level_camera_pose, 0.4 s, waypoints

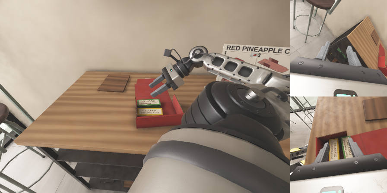R 34 282 395, -76 64 -6, -8 0 100, 56. L -550 268 -22, -15 57 81, 80 -41 44, 50. Base. Head -57 39. Camera 1265, 0 63 78, 100 0 0
R509571349424564494492500600056 L362567245485557581580459544050 B500500500 E500500

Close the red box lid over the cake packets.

R509569348424564493491500600056 E501500
